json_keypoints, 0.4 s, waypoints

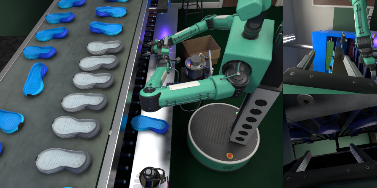R 761 -235 781, 89 23 -38, -25 97 0, 110. L 520 -68 1031, 25 -96 15, 14 -11 -98, 82. Base. Camera 151 981 1920, 32 -53 -78, -92 -38 -11
{"right": {"points": [653.7, -262.7, 826.7, 777.5, -297.5, 781.0, 744.4, -171.8, 780.6]}, "left": {"points": [490.3, 46.3, 1013.5, 527.8, -74.3, 981.4, 513.1, -62.7, 1081.1]}, "base": [0.0, 0.0, 0.000]}

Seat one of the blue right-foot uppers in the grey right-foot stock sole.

{"right": {"points": [672.3, -255.2, 811.9, 796.0, -289.8, 765.7, 762.8, -164.1, 765.9]}, "left": {"points": [490.8, 46.3, 1013.3, 528.4, -74.3, 981.1, 513.8, -62.7, 1080.9]}, "base": [0.3, 0.2, 0.000]}
